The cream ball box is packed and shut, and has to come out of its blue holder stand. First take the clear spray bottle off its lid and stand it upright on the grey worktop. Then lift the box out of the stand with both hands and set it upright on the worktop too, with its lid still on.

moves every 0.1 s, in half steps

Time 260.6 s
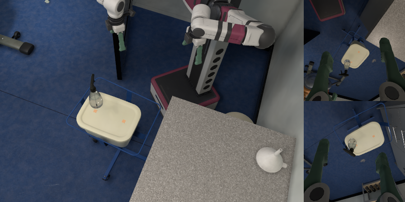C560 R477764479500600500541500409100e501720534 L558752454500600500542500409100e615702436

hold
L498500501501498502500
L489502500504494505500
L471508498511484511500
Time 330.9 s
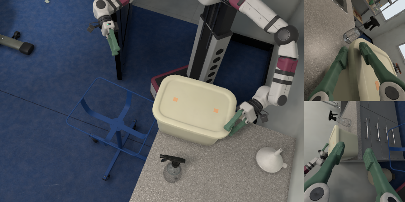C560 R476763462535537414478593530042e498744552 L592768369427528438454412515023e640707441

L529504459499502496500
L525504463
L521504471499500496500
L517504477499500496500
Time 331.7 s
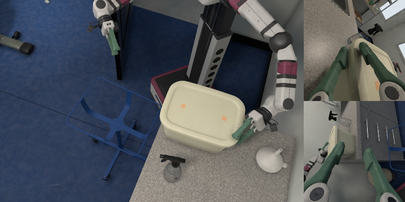C560 R476763462535536414478593530042e498744552 L598768361426528439455412516023e638714440

hold
hold
R500502496
R501504491
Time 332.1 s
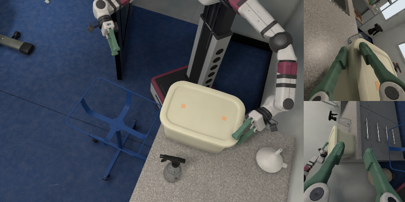C560 R476763462535536414478593530042e498744552 L598768361426528439455412516023e638714440

hold
hold
R501502497500500500500
hold
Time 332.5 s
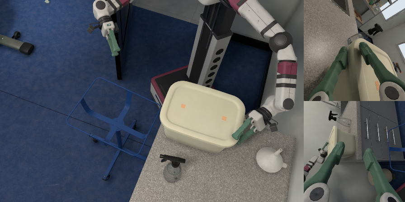C560 R476764461536536414478593530042e498743551 L598768361426528439455412516023e638714440

hold
R500500496
hold
hold
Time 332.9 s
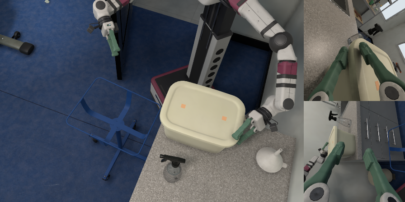C560 R476764461536536414478593530042e498743551 L598768361426528439455412516023e638714440

L502506495500500496520
hold
L501506497499500496500
hold
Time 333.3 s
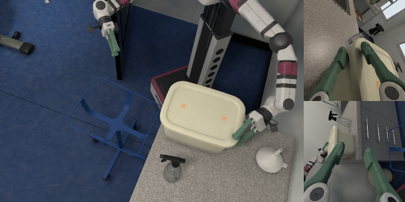C560 R476764461536536414478593530042e498743551 L599769361426529439453413516033e638714440

hold
L498498501
hold
hold
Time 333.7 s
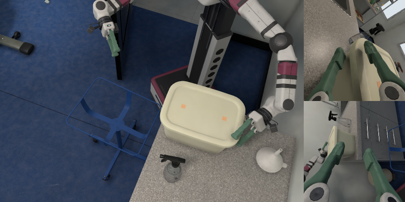C560 R476764461536536414478593530042e498743551 L599769361426529439453413516043e638714440

L504498500
L512498498500498500500
L526498496500496500500
L541496495500494500500
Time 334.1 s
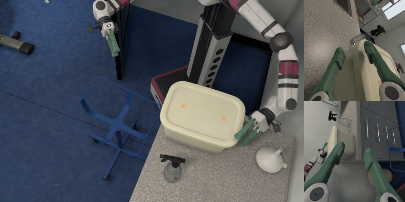C560 R476764460536536414478593530042e498743551 L603769360427529438452413515043e638714440

L550484496500494500500
L552466496500494500500
L545454496498494501500
L535452497498494501500
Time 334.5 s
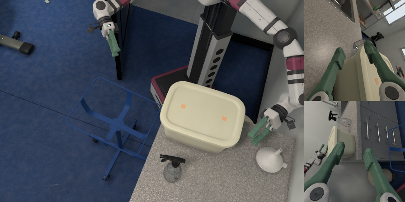C560 R476764461536536414478593530042e498743551 L614761359431529434452413513043e640709441

L525460497
L514472497500498500500
L506484500
L502494499
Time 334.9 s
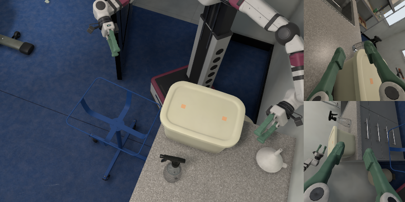C560 R476764461536536414478593530042e498743551 L617756359432530433451413512043e639704441

hold
hold
L501500502
hold
